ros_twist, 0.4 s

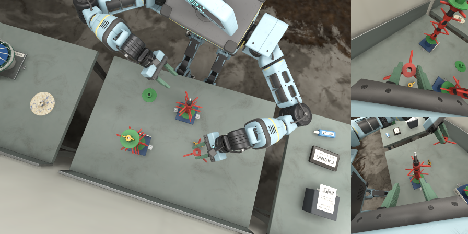R 402 2 1077, -5 74 -67, 100 7 0, 53. L 596 257 995, 52 -47 -71, -67 -74 0, 35. Camera 686 201 1960, -18 -11 -98, -53 85 0

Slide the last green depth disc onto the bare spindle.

right_twist: {linear: {x: 0.004, y: -0.155, z: -0.176}, angular: {x: -0.05, y: -0.01, z: 0.06}}
right_gripper: {position: 0.053}
left_twist: {linear: {x: -0.123, y: -0.112, z: 0.144}, angular: {x: 0.00, y: -0.01, z: -0.48}}
left_gripper: {position: 0.000}
